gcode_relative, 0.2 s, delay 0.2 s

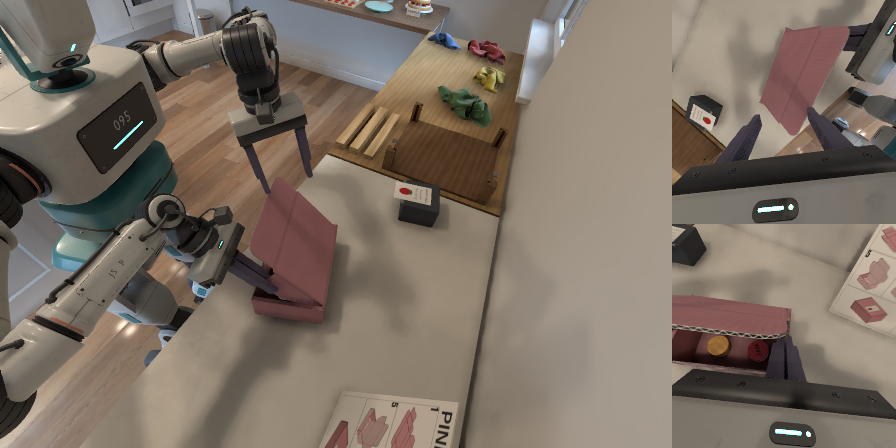R 491 -180 136, 66 2 -75, 3 -100 -1, 2. L 484 0 283, 20 1 -98, -82 -55 -17, 86. Base. Camera 636 -482 740, -5 64 -77, 98 16 8

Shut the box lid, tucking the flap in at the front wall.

T1 G91 G1 X0.0 Y0.0 Z0.0 A0.0 B0.0 C0.0 S0.0
T2 G91 G1 X-0.4 Y-0.5 Z-2.8
